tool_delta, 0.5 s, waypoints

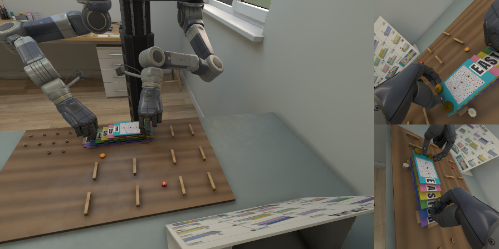R -303 474 510, 1 100 0, 89 -1 -46, 0, tips 15 40 124, 24 48 124, 6 49 125, -10 41 60, -21 40 55. L -109 441 530, 0 100 0, -6 0 100, 27, tips 15 -26 125, 24 -67 126, 6 -67 125, -10 -41 66, -22 -39 59. Base. Camera 1311, 5 62 79, 100 -8 0

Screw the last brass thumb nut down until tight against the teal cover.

R500498505501500500500t500503498i499500500m500499499r500500500l500500500 L500500500500500500474t500495499i500507499m500510500r500500499l500500500 B500500500
